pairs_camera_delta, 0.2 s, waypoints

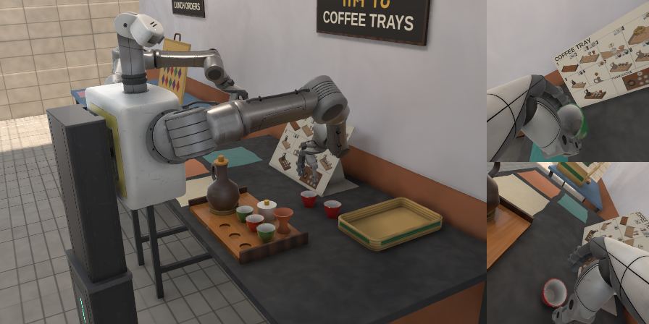R 238 53 1776, 5 94 35, -35 -31 88, 75, tips 11 5 134, 25 97 136, 6 97 135, -11 43 71. L -16 -194 1977, 5 93 36, -70 29 -65, 49, tips 13 -17 134, 26 -82 136, 7 -83 136, -11 -47 60. Base. Camera 828, -4 -93 -36

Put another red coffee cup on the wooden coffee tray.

R: position x=+5 y=-2 z=+8 rotation rx=+0.5 ry=+1.9 rz=+0.6 grip=+1 thumb thumb_x=+0 thumb_y=+0 thumb_z=+0 middle middle_x=+0 middle_y=+0 middle_z=+0 ring ring_x=+0 ring_y=+0 ring_z=+0 | L: position x=+0 y=+0 z=+0 grip=-15 thumb thumb_x=+2 thumb_y=-10 thumb_z=-1 index index_x=-1 index_y=+5 index_z=-1 middle middle_x=+0 middle_y=+4 middle_z=-1 ring ring_x=+0 ring_y=+0 ring_z=+0 | base forward=+0 left=+0 turn_left=+0.0
